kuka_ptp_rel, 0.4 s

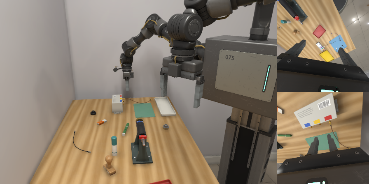R joints 43 120 -102 85 -34 37 -67, 49 -762 135, 12 15 -98, -71 -68 -19, 30. L joints 138 -12 -115 87 -55 49 -166, 451 -73 387, 0 0 -100, 0 100 0, 110. Torso joints 762. Base. Camera 964 262 635, -66 -66 -36, -71 71 0

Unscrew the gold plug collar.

R: PTP_REL {A1 7.28, A2 -7.81, A3 -13.88, A4 -13.92, A5 7.51, A6 9.15, A7 -3.63}
L: PTP_REL {A1 -0.01, A2 0.29, A3 0.09, A4 0.37, A5 0.03, A6 -0.21, A7 0.10}
